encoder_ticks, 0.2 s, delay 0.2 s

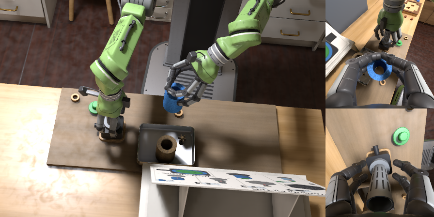R joints 4 34 33 38 50 -134 -130, 647 -236 882, 0 0 -100, -100 7 0, 61, tips 19 -38 147, 18 38 146, -18 39 147, -18 -39 146. L joints -16 -15 86 43 57 -91 78, 588 -76 999, 40 -63 -67, -84 -54 0, 0, tips 19 7 141, 18 -3 139, -18 -33 146, -18 33 146. Torso joints 675. Camera 1272 -71 2021, -52 -2 -85, -16 99 7
2092,2432,2427,2486,2614,526,568,61,19,-38,147,18,38,146,-18,39,147,-18,-39,146,1867,1875,3026,2541,2702,1014,2937,0,19,7,141,18,-3,139,-18,-33,146,-18,33,146,675

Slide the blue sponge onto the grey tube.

2092,2432,2423,2486,2608,534,573,35,19,-23,147,18,24,146,-18,25,147,-18,-24,146,1867,1875,3026,2541,2702,1014,2937,0,19,-5,134,18,13,129,-18,11,128,-18,-9,128,675
